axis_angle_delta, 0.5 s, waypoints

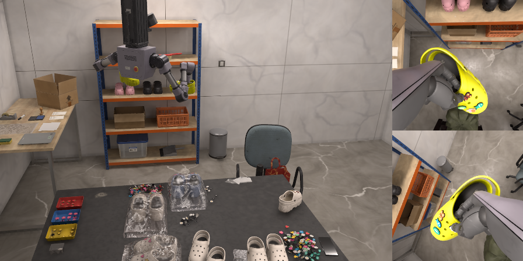R 415 -191 597, -5 88 -48, 54 -38 -75, 0, tips 15 39 123, 21 55 125, 5 53 125, -12 43 55, -28 40 51. L 420 426 604, -13 -73 -67, -20 -64 74, 0, tips 15 -37 123, 21 -52 124, 5 -52 125, -12 -43 55, -28 -41 51. Base. Camera -2443 -1859 1478, 82 43 -39, 47 -88 1

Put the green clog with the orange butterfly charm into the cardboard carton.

right position: 0.0 0.1 0.0; rotation: -0.37 0.77 0.52 0.5; thumb: 0.1 2.2 -0.9; index: -0.2 -1.9 -0.9; middle: 0.0 -1.2 -0.6; ring: 0.0 0.0 0.0; little: 0.0 -0.1 0.0
left position: 0.1 0.1 0.1; rotation: 0.57 -0.10 0.82 0.3; thumb: 0.3 -2.2 -0.9; index: -0.1 1.7 -0.9; middle: 0.0 1.2 -0.7; ring: 0.0 0.0 0.1; little: 0.0 0.1 0.0
base: 0.5 5.1 1.0
